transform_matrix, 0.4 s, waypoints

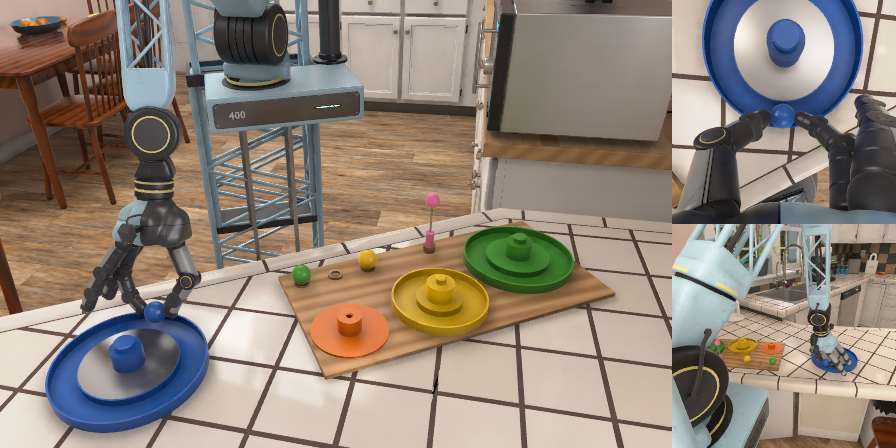R 607 -238 869, 30 -15 -94, -40 -92 2, 29, tips 0 -29 175, 30 100 175, 0 24 178, -30 100 175. Camera 1390 -89 1455, -84 17 -51, 21 98 -2
matrix: 0.866 -0.397 0.303 0.607 -0.366 -0.918 -0.154 -0.238 0.340 0.023 -0.940 0.869; gripper: 0.029; thumb: 0.000 -0.029 0.175; index: 0.030 0.100 0.175; middle: 0.000 0.024 0.178; ring: -0.030 0.100 0.175

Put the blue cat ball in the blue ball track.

matrix: 0.866 -0.396 0.306 0.608 -0.367 -0.918 -0.151 -0.238 0.341 0.019 -0.940 0.858; gripper: 0.031; thumb: 0.000 -0.030 0.175; middle: 0.000 0.025 0.178
